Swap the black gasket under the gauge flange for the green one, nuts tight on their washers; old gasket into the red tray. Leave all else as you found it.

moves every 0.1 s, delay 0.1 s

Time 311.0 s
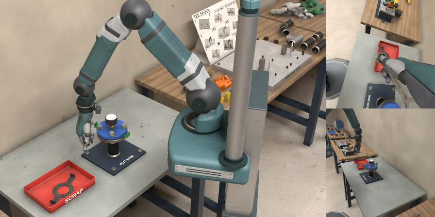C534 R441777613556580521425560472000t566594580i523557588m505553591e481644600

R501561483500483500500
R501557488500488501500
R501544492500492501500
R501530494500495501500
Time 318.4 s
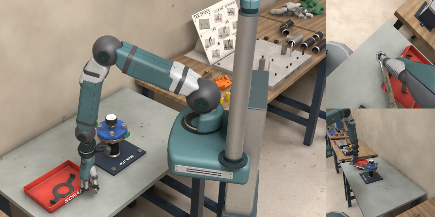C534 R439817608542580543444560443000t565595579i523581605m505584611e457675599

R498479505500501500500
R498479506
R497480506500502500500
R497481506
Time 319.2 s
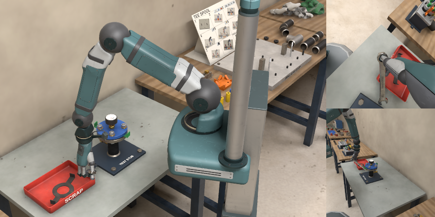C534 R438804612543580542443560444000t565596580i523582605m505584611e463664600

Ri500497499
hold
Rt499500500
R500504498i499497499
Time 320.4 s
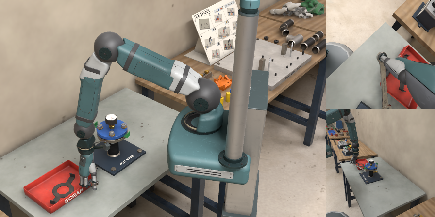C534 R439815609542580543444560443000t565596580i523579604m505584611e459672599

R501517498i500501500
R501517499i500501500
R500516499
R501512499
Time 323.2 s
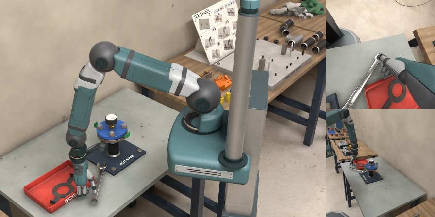C534 R429819606513580559482560422000t563596579i523580604m505584611e455677594

R503513501500505500500t501499501
R505505502500508500500
R506501503500509500500
R506500503500510500500
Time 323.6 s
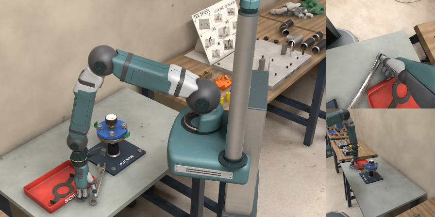C534 R430823606518580558476560424000t564596580i523580604m505584611e454681595

R506500502500510500500
R506500502500510500500
R506500502500510500500
R506500502500510500500
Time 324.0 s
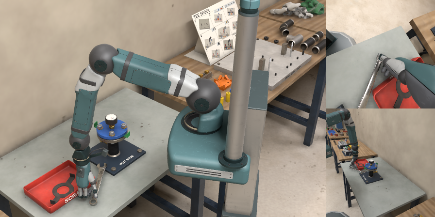C534 R433823607526580554466560428000t564596580i523580604m505584611e454681596

R506500502500510500500
R506500502500509500500
R505500501500509500500
R505499500500508500500
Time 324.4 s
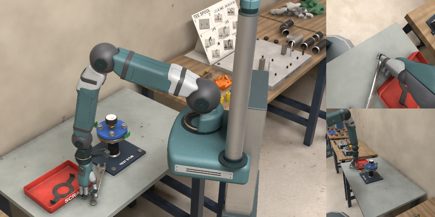C534 R436824608533580550456560433000t564596580i523580604m505584611e455680598

R505499500500508500500
R505500501500507500500
R505500501500507500500
R504498501500507500500
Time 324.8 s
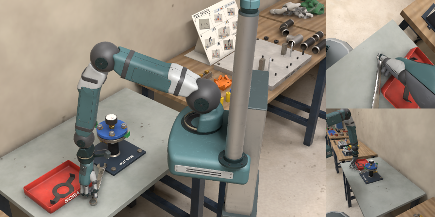C534 R438823608538580547449560438000t564596580i523580604m505584611e455680598

R503493501500506500500
R502488501500504500500
R501483502500502500500
R500480503500502500500
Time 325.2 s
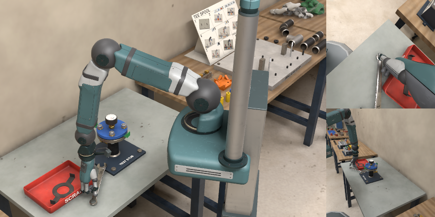C534 R439820608541580544444560442000t564596580i523580604m505584611e456677599

R499479504
R498479504
R497479505500501500500
R497480506
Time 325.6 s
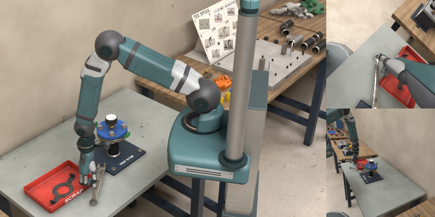C534 R439812609542580543444560443000t564596580i523580604m505584611e459670599

R497481507500502499500
R497484506
R498490504500501500500
hold
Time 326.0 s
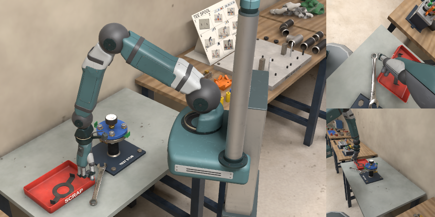C534 R438804612543580542443560444000t564596580i523580604m505584611e463664600

hold
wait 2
R501506498
R502512495500499500500
R503516494
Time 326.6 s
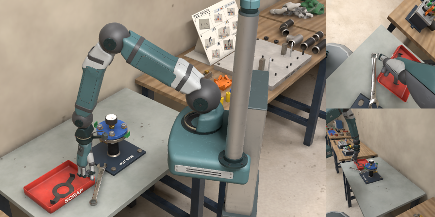C534 R438805611543580542442560444000t564596580i523580604m505584611e463664600

R503516494500498500500
R502517495
R502517496
R502517496500499500500
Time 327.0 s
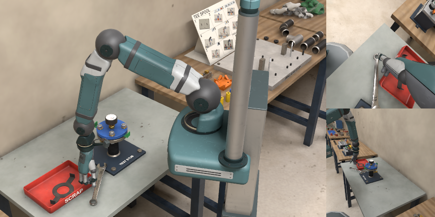C534 R439812609542580543444560443000t564596580i523580604m505584611e460669600

R501516496
R501517497
R501517499
R501517499
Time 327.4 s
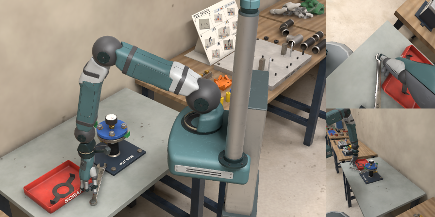C534 R439819608542580543444560443000t564596580i523580604m505584611e457675599

R501515499
R500509499
hold
hold
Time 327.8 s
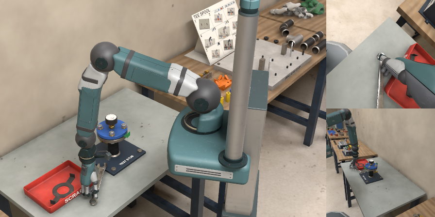C534 R439824608542580543444560443000t564596580i523580604m505584611e455680599

hold
R496500500500493500500
R492500500500487500500
R489500499500482500500
R488499497500480500500
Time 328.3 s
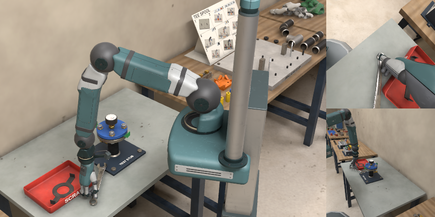C534 R438824608538580547449560438000t564596580i523580604m505584611e455681599

R487499496500479500500
R488498496500479500500
R489498496500480500500
R490496496500482500500
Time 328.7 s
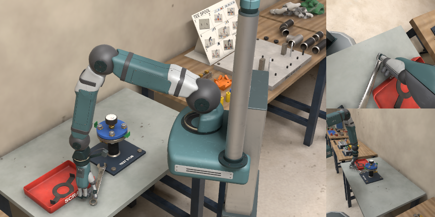C534 R432824607523580556469560426000t564596580i523580604m505584611e454681596

R494494497500489500500
R498491499
R500489500
R500490500
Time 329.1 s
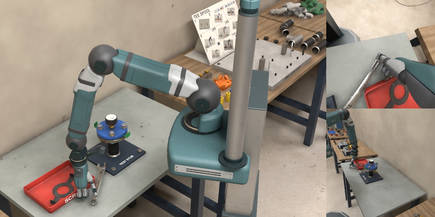C534 R429821606513580559482560422000t564596580i523580604m505584611e454680594

R500494500
hold
hold
hold
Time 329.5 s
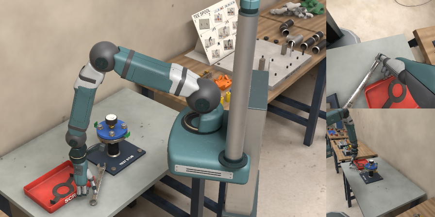C534 R429819606513580559482560422000t564596580i523580604m505584611e455677594

R500490500
R500481501
R500476501
R500478501
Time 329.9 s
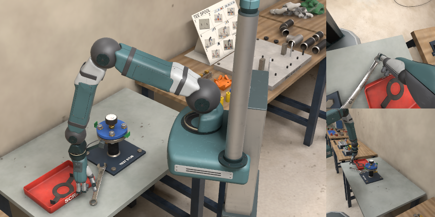C534 R429814606513580559482560422000t564596580i523580604m505584611e456674594

R500486500
hold
hold
hold
hold
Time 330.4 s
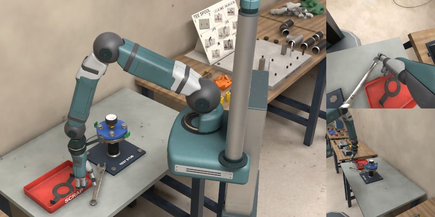C534 R429809606513580559482560422000t564596580i523580604m505584611e459669594

Rt502498502i499501503
Rt511480513i498506512m500491497
Rt507449532i495516519m500473486
Rt481421542i494519516m501464472
Rt444412532i494515508m501471471
Rt448436516
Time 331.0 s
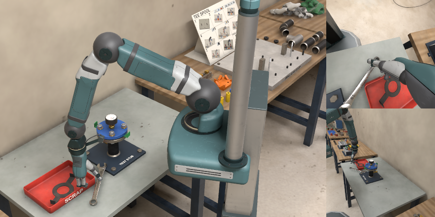C534 R429809606513580559482560422009t573554608i519596623m505560599e459669594

Rt463464500i498505499m501496491
Rt486485496m500498494
Rt492494498m500498495
Rt496504500i500495501
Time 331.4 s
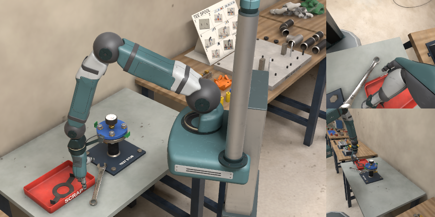C534 R429809606513580559482560422070t520490624i515605624m506545578e459669594

R502501498500503502500t497510501i500489502
R504503496500509505500t499509501
R507505492500517508500t500507501i500493501
R510507488499525512500
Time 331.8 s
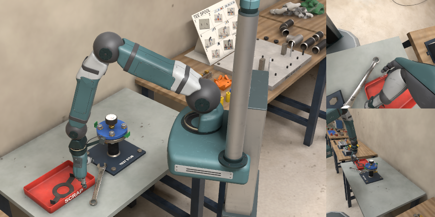C534 R430810605514580558476560424058t515497624i515596625m506543574e459669593

R513509485498531515500t500515501i500486501m500500498
R514510484495535517500t500504500i500496500m500501500
R515510484493537517500t500518500i501482500m500500498
R516510484490537518500t500495499i500505499m500500501
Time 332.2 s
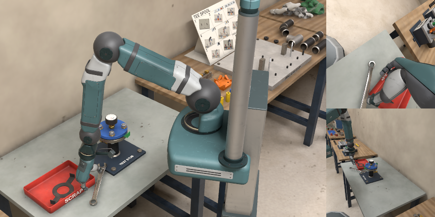C534 R435813599520585548437549440043t515507625i515586626m506544573e459668592

R517510484488536518500i500506499
R517510485486535518500
R516510486485532518500m500500501
R515509487484528517500
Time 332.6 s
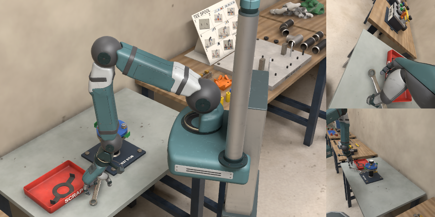C534 R441818592516596523405522476048t515503624i515590625m506544574e457672591

R512507490487522513500
R508505493490515509500
R504503496494508505500
hold
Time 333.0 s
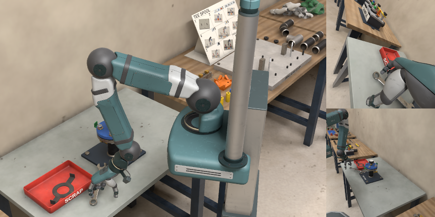C534 R446821587502600502400502506050t515502624i515591625m506544574e453682590

hold
hold
hold
R500509501
R500516501
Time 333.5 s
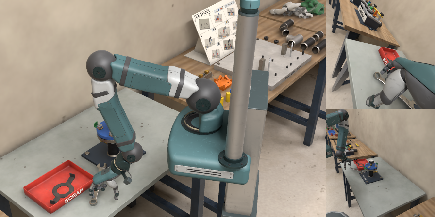C534 R446821587500600500400500508050t515502624i515591625m506544574e453683590

R503517498
R507512494500498500500
R514507487500496500500
R519503482500494500500
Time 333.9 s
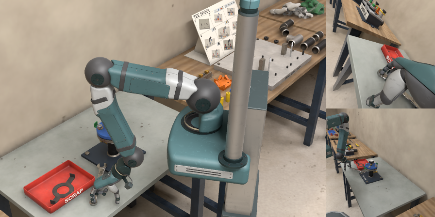C534 R447827586500600500400500507050t515502624i515592625m506544574e451690589

R521501480500494500500
R519500483500494500500
R512500490
hold
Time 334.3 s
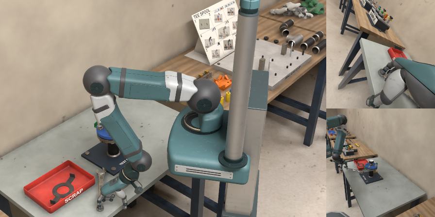C534 R455828579500600500400500499051t515502624i515592625m506544574e450694583

hold
hold
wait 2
R499500499
hold
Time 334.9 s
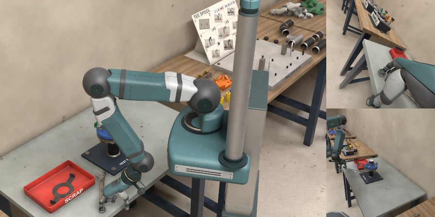C534 R456828578500600500400500498051t515502624i515592625m506544574e450694582

hold
hold
R500493501t501505497i500491491
R498486503t501511489i501486482
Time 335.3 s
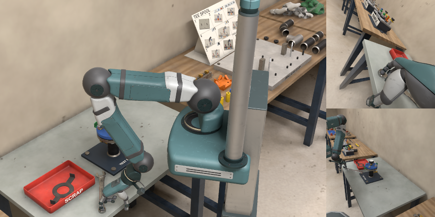C534 R456828578500600500400500498050t515502624i515592625m506544574e450694581

R492486513503500501500t500513483
R487491524507499501500i501491490
R480497535510497501500t500509491i501491498
R477501541513496501500t501509497i501495500
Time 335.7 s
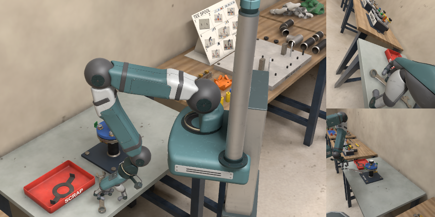C534 R452823584499600506400499497029t516516608i516576608m506544574e451688586

R477503543513495501500i501495500
R479503540512495501500t500503498i501495498m500500499
R484502532510496500500t500499500i500498500m501500500
R489502523507497500500t500499500m501500500
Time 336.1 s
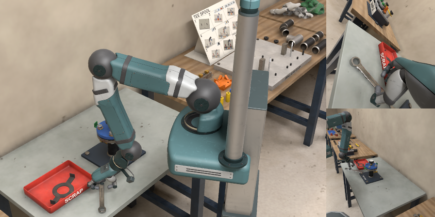C534 R443824601497597523400499490017t517524606i518568607m506544574e453686598

R494501512t500501500i500498500m500500501
R498500505t500509498i501491497m499500498
Rt500502500i500501500m499500500
hold
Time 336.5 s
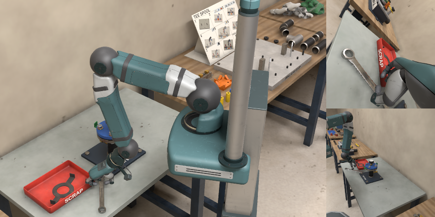C534 R441824606497596527401500489012t517527606i518564606m506543573e454686602

hold
R500511501
R499521501
R499523501
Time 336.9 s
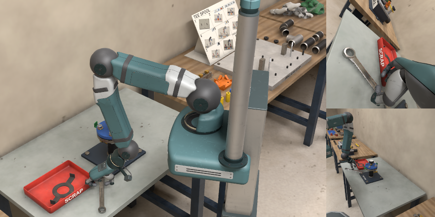C534 R441827606497596527401500489016t517525606i517569607m506543574e454688603

R499517500
R501510500
hold
hold
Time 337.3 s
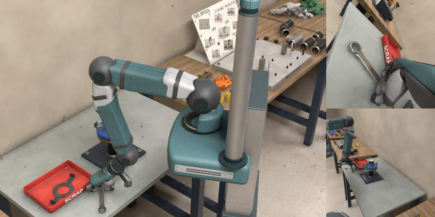C534 R440833606497596527401500489016t517525606i517569607m506543574e452695603

R500500500
Rt501504500i500495501
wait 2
Rt500502500i501495500
Rt500497500i501495500
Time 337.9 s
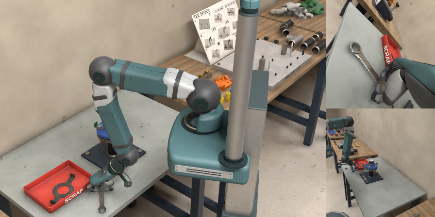C534 R440833606497596527401500489011t518528606i517565608m506543574e452695603

Ri501495500
Ri500495500
Ri500495500
Rt500501500i500499500
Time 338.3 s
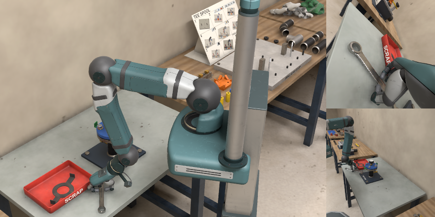C534 R440833606497596527401500489011t517526606i518560608m506543574e452695603

Rt500504499i500499499m500500498
Rt500506498i500497498m500500497
Rt500504499i500498499
Rm500500497
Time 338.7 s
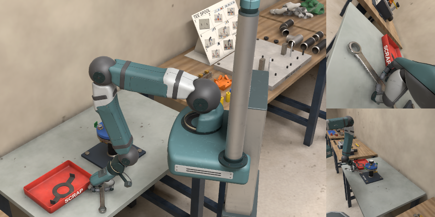C534 R440833606497596527401500489008t517528606i518559607m506543572e452695603

Rt500501499m500500497
Ri501496499m500500497
Rm500500497
hold
Rt500502499m500501498
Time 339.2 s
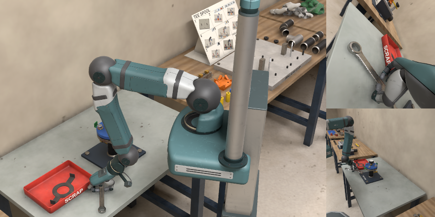C534 R440833606497596527401500489007t518529606i519559608m506544567e452695603

Ri500496498
R500500500t500503499m500501498
R500496500m500500497
R500489501
R500480501501499500500i501495497m500500498
